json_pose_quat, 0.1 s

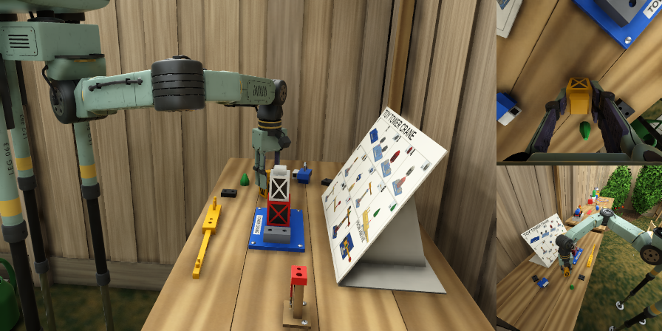R 650 218 789, 0 0 -100, -67 -74 0, 35. Base. Camera 903 -800 1173, -28 91 -31, 95 30 1
{"arm": {"position": [0.650, 0.218, 0.789], "rotation": [0.001, 0.932, -0.362, 0.000], "gripper": 0.035}, "base": [0.000, 0.000, 0.000]}

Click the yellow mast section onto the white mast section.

{"arm": {"position": [0.650, 0.218, 0.794], "gripper": 0.027}}
